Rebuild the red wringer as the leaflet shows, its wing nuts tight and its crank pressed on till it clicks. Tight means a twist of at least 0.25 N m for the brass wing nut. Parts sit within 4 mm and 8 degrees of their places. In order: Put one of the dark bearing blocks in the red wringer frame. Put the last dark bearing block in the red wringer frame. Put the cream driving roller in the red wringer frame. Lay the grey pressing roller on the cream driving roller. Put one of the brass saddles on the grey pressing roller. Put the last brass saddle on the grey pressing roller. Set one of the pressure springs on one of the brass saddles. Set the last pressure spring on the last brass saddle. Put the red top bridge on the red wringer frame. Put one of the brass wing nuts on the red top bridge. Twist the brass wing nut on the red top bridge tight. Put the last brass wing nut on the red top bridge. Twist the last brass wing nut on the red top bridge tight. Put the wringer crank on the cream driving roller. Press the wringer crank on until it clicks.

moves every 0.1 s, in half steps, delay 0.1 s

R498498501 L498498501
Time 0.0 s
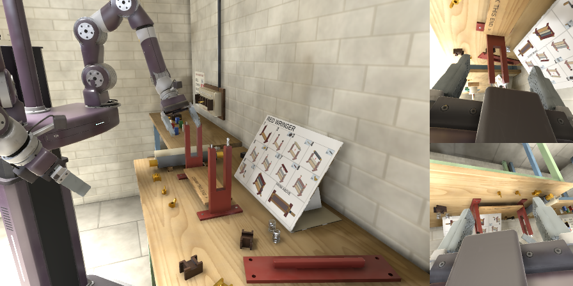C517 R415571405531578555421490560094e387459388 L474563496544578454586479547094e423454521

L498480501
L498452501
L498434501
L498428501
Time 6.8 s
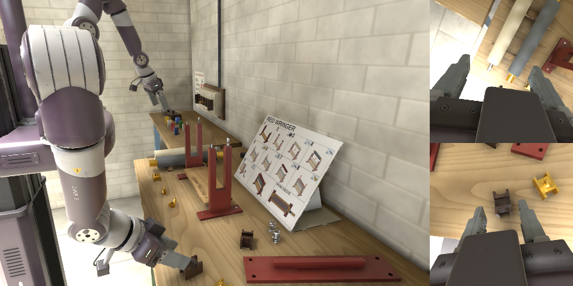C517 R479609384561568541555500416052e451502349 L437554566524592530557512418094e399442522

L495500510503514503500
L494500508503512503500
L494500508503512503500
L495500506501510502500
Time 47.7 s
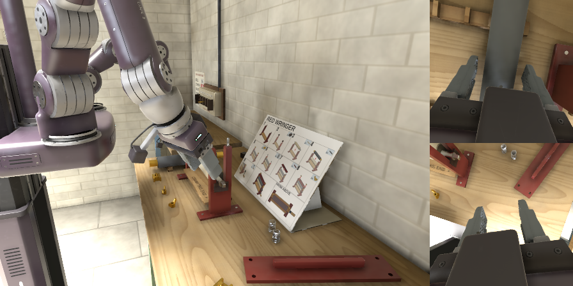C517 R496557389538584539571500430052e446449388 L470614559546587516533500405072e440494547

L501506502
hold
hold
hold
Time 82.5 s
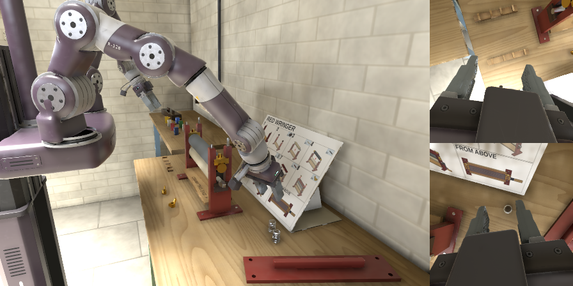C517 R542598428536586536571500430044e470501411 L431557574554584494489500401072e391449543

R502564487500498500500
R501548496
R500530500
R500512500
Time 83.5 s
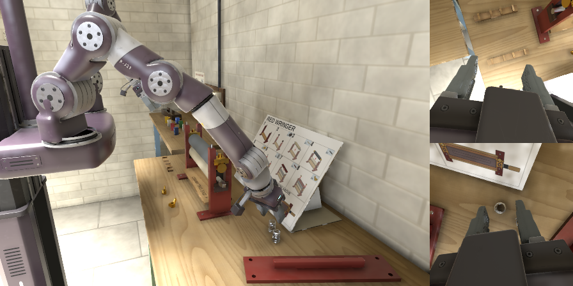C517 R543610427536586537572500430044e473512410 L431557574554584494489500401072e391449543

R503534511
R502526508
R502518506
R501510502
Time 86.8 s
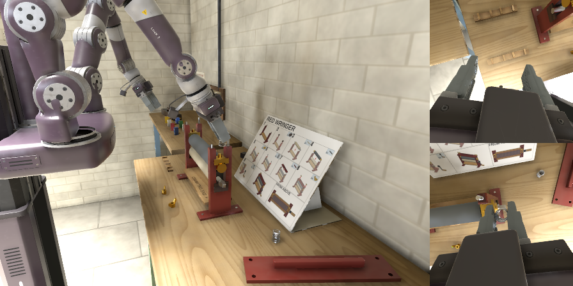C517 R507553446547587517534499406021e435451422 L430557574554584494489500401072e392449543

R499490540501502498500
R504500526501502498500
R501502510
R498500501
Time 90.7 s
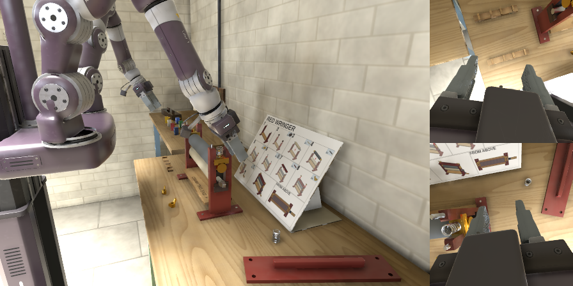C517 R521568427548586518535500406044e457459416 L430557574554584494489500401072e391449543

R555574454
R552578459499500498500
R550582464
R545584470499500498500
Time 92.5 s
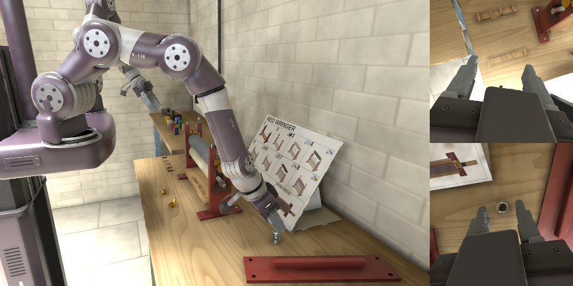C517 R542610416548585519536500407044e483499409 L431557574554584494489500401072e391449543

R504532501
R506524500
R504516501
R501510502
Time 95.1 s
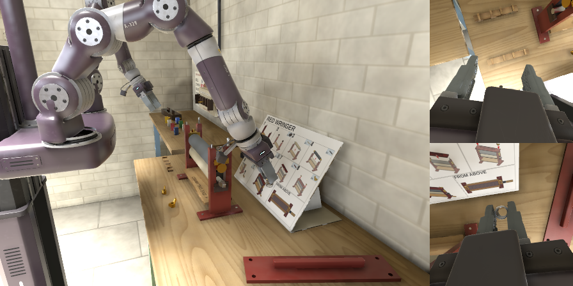C517 R539578435548586518535499407021e471468422 L431557574554584494489500401072e391449543

R465434577500500500500
R465446571
R468458562
R471464557502500501500
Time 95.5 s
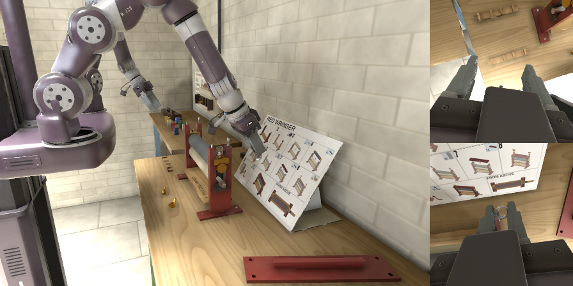C517 R533565451549586517535499406021e463459430 L430557574554584494489500401072e391449543

R472470552
R472472552
R471474550501500502500
R465474557
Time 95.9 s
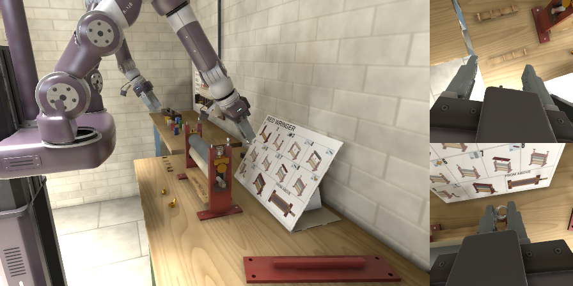C517 R528558463549585518534499406021e457455435 L431557574554584494489500401072e391449543

R455468574501500502500
R446470585
R443474588
R441476589500500500500
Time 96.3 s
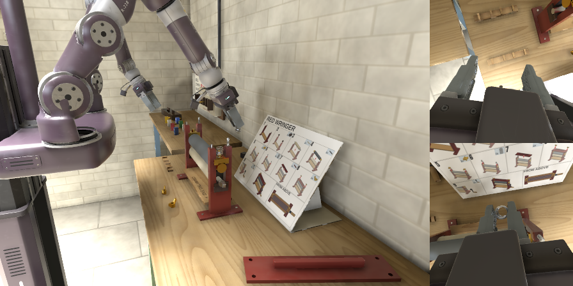C517 R518552479548586517534499406021e449452442 L430557574554584494489500401072e391449543

R441480587
R438484586
R436488586502500501500
R432492585
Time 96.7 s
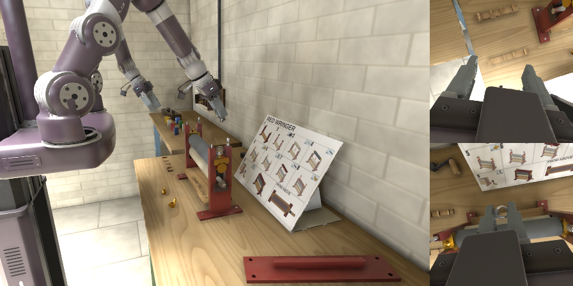C517 R506548499549586516534499406021e442453450 L430557574554584494489500401072e391449542

R429498584
R430502580500500500500
R433504575
R439506562
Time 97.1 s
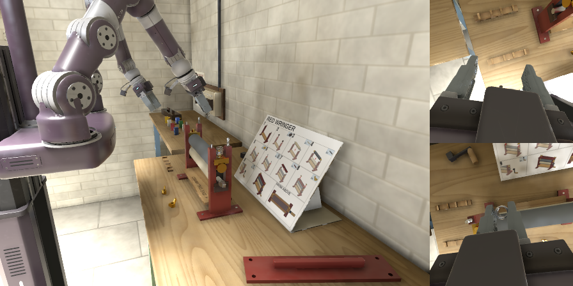C517 R492548517549586516533499406021e436457460 L430557574554584494489500401072e392449542

R444510550
R457512536
R468514524
R481512512
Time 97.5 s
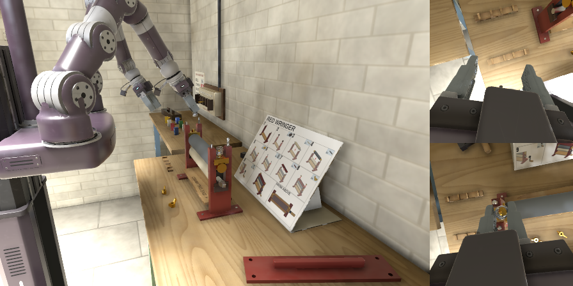C517 R481550527549586516533499406021e432460466 L430557574554584494489500401072e392449542

hold
R498500499
hold
hold
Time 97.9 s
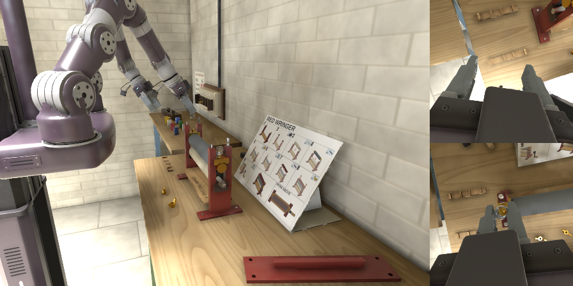C517 R480552529548586517533500406021e432461467 L430557574554584494489500401072e392449542

R501510498
R503526497502502499500
R501534498
R499536496
R499532496
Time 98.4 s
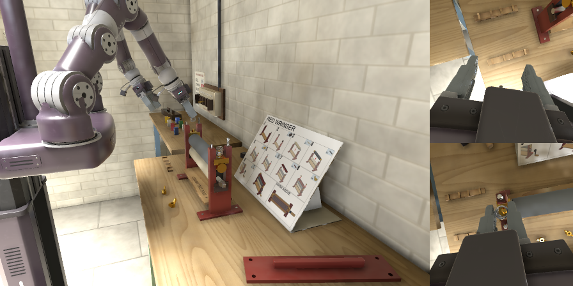C517 R480558529549586517532500405021e433464469 L430557574554584494489500401072e391449542

R499528496
R499522496
R499516496
R498512499
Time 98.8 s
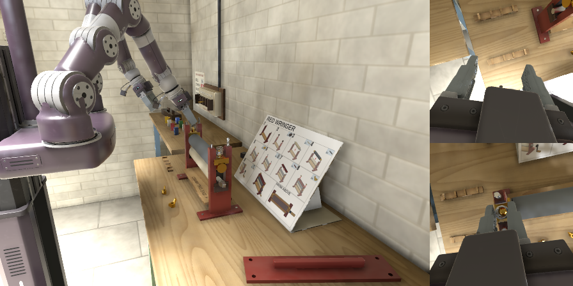C517 R480564529549586517532500405021e434466472 L430557574554584494489500401072e392449542

R498512499
R499510498
R499506496
R499502496
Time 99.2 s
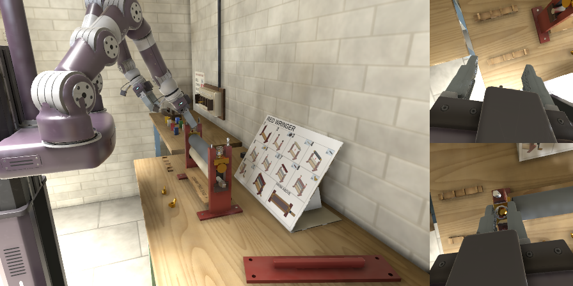C517 R480567529549586517532500405021e434468473 L430557574554584494489500401072e392449542

hold
hold
hold
R499498496500500500523
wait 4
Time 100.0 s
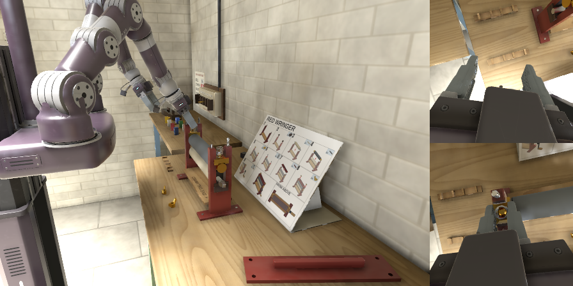C517 R480567529549586517532500405021e434468473 L430557574554584494489499401072e392449542

hold
hold
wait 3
R488480493500498500496
R478458490502498499500
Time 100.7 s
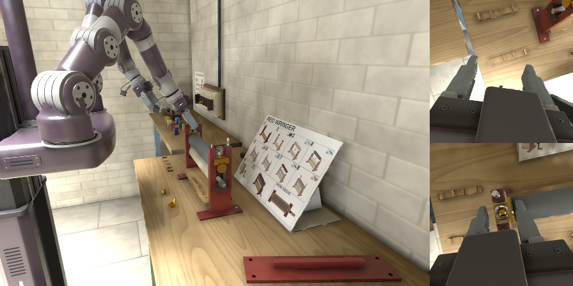C517 R480567528549586517532500405044e434467472 L430557574554584494489499401072e392449542

R478438482502500501500
R489428470503500503500
R523436451501502502500
R556452437496506501500
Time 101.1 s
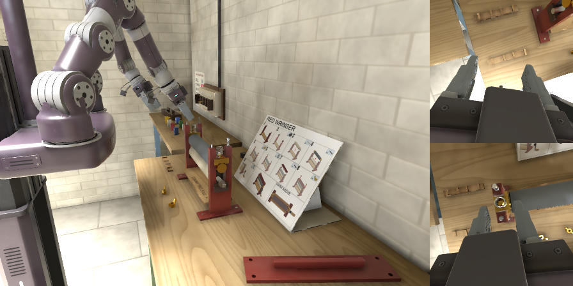C517 R477554524548586519533502406040e431457462 L430557574554584493489499401072e392449542

R575474429494508502500
R580488426496508501500
R579500424496506501500
R575506423496506501500
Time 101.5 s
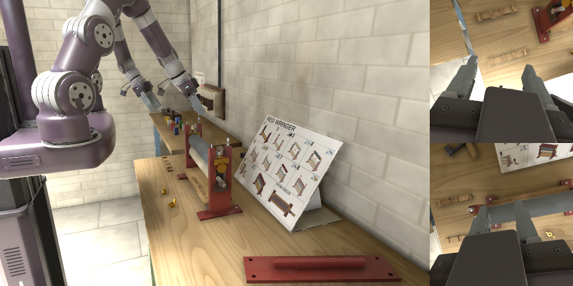C517 R492549509547587514529500404040e438454455 L431557574554584493489499401072e391449542

R574510421496508501500
R573514422498508501500
R571520418500508500500
R569522418500508500500
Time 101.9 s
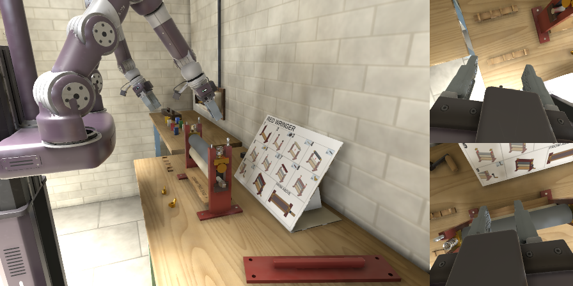C517 R508552493547588511524499403040e447454449 L430557574554584493489499401072e391449543

R569524417501506502500
R565526418502506501500
R564530416502506499500
R563532416501506498500
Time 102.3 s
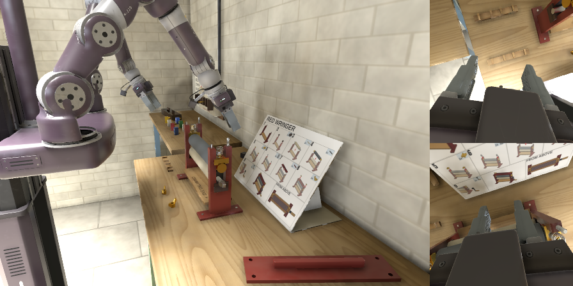C517 R522558476546588510520501402040e457457443 L430557574554584493489499401072e391449543

R561532417503506497500
R558532416504506499500
R556534414503506497500
R555536412503506497500
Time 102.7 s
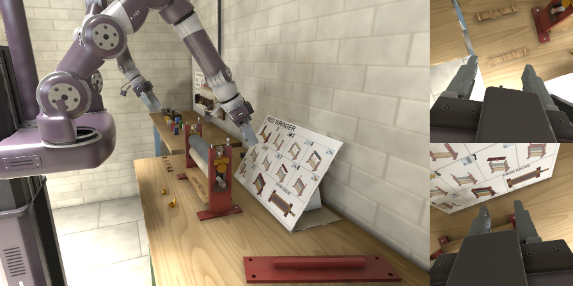C517 R535566458547588510516503401040e467463435 L430557574554584493489499401072e391449543

R553536413503506497500
R553538411503506497500
R551540412503506495500
R548542410503506495500
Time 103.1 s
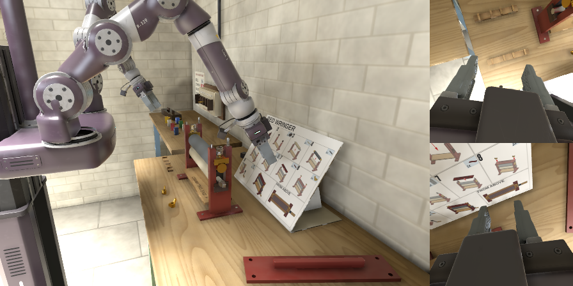C517 R545575440549587510512505401040e476470426 L430557574554584493489499401072e391449543

R546542409501506496500e531552449 Le501500502
R542544410500506494500e529556451
R537546409498508494500e525556451 Le502500501
R535548408498508494500
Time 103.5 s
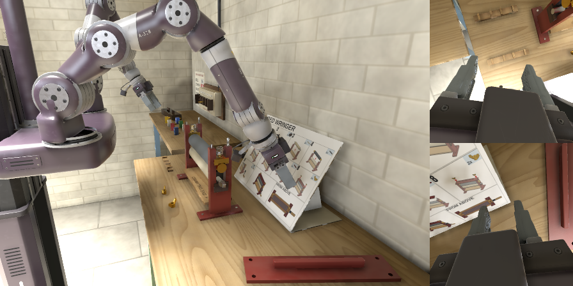C517 R553585422552585509508505400040e483481415 L430557574554584494489500401072e391449543

R531550407498506494500
R527552410496506495500
R520554415495506497500
R516554422495506497500
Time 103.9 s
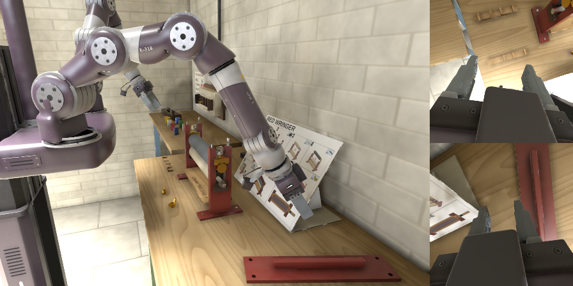C517 R559595405554584506504504400040e486490407 L431557574554584494489500401072e391449543

R512548436497504497500
R508544452497504497500
R507536467
R507528481498502499500
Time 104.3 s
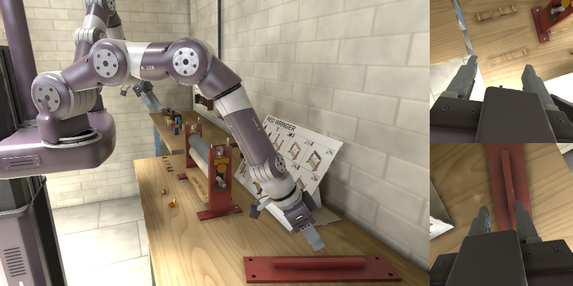C517 R561607391555583502501501400040e489504399 L431557574554584494489500401072e391449543

R504516493
hold
R499498498
hold
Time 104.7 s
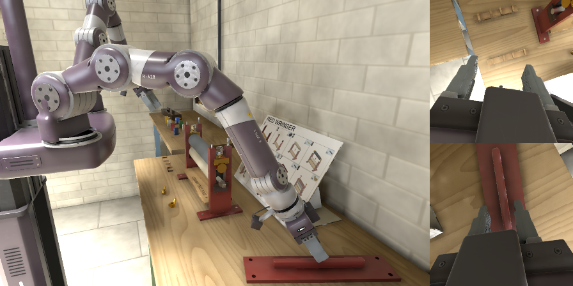C517 R562610389556583501501500400040e489506398 L431557574554584494489500401072e391449543

hold
R498498501
hold
R500506500
R503522497
R505530494
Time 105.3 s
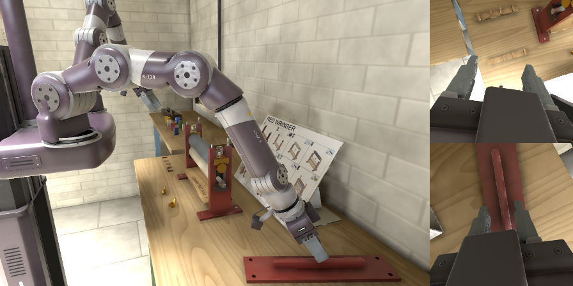C517 R562611389556583501501500400040e490509398 L430557574554584494489500401072e391449543

R505528494499500498500
R503520497
R502514499
R502506499
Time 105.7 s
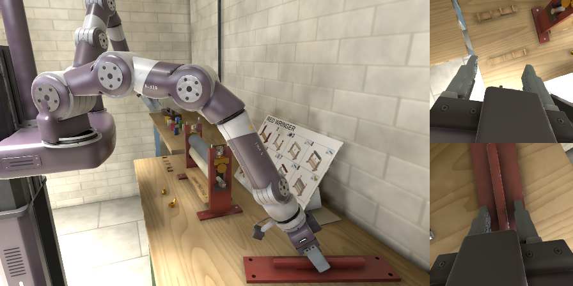C517 R563617388556583500501500400040e490514398 L431557574554584494489500401072e391449543

hold
hold
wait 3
R499498502
hold
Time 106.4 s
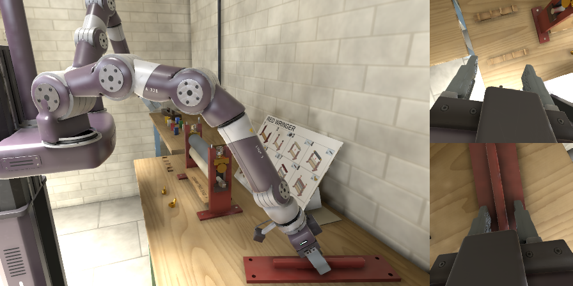C517 R564618388556583500501500400040e490515398 L431557574554584494489500401072e391449543

hold
hold
R498498499500500500466
hold
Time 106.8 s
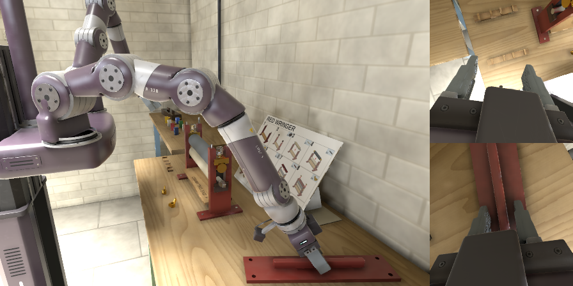C517 R564618389556583500501500400038e490515398 L431557574554584494489500401072e391449543

hold
hold
R496486501
R493462504500498500500
R488432508499492498500
